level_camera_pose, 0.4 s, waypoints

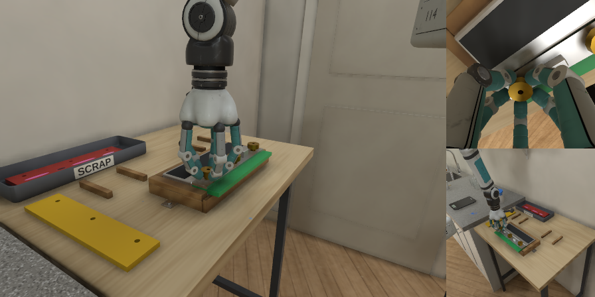R -22 194 453, 0 100 1, 86 0 -51, 28, tips 0 -22 147, 21 -6 147, 13 17 147, -13 18 147, -20 -7 147. Base. Camera 258, 1 32 95, 100 -3 0
R494549363500600501586500449028t500500500i500500500m500500500r500500500l500500500 B500500500

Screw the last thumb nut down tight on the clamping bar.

R494549363500600501548500412009t500510494i487505492m492490494r507489493l513505492
